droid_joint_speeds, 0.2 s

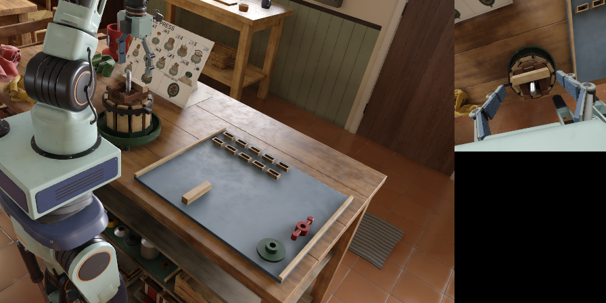R joints -24 32 13 97 -8 52 39, 460 278 254, 0 0 -100, 1 -100 0, 122. Torso joints 457. Base. Camera -375 -702 830, 69 45 -56, 63 -77 15

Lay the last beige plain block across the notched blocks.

[0.00, -0.01, 0.00, -0.03, 0.01, 0.04, -0.01, 0.12, 0.000, 0.000, 0.000, 0.00]
